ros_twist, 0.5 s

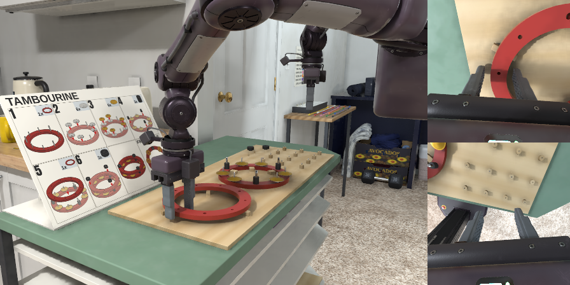R 379 -288 195, 0 0 -100, 32 -95 0, 51. L 462 314 30, 0 0 -100, -14 -99 0, 46. Base. Camera 24 887 334, 51 -83 -22, -85 -52 0

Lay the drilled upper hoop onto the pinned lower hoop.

right_twist: {linear: {x: 0.000, y: 0.000, z: 0.000}, angular: {x: 0.00, y: 0.00, z: 0.00}}
right_gripper: {position: 0.051}
left_twist: {linear: {x: -0.001, y: -0.001, z: 0.000}, angular: {x: 0.00, y: 0.00, z: 0.00}}
left_gripper: {position: 0.006}
cmd_vel: {linear: {x: 0.000, y: 0.000}, angular: {z: 0.000}}
